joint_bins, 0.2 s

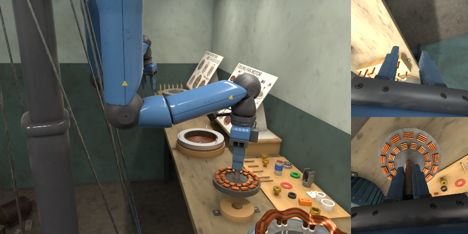R joints 10 -8 113 0 -105 33, 374 -269 139, -1 0 -100, 68 73 -1, 16. L joints 43 -5 123 0 -102 0, 345 460 215, 19 18 -97, -67 74 1, 40. Torso joints 845. Base. Camera -80 -847 515, 38 87 -32, 92 -40 2

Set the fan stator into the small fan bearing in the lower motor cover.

110 129 130 127 126 132 2 129 128 128 128 128 127 108 128 128 128 128
